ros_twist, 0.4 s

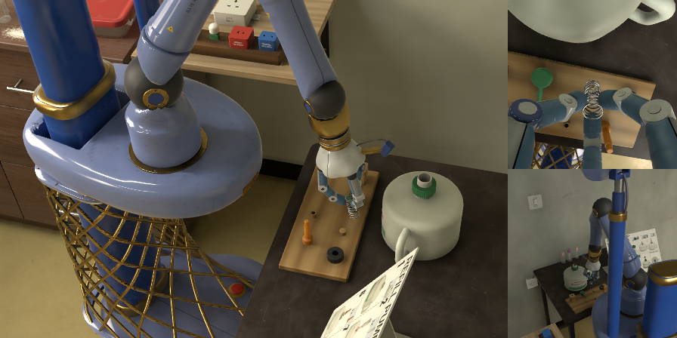R 423 94 121, 18 5 -98, -5 -100 -6, 15, tips 0 -15 146, 13 7 146, -14 8 146. Base. Camera 932 -885 1328, -42 56 -71, 85 53 -9

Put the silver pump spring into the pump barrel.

twist: {linear: {x: 0.138, y: 0.093, z: 0.178}, angular: {x: 0.21, y: -0.44, z: -0.13}}
gripper: {position: 0.000}
thumb: {thumb_x: 0.000, thumb_y: 0.000, thumb_z: 0.000}
index: {index_x: 0.000, index_y: 0.000, index_z: 0.000}
middle: {middle_x: 0.000, middle_y: 0.000, middle_z: 0.000}
cmd_vel: {linear: {x: 0.000, y: 0.000}, angular: {z: 0.000}}
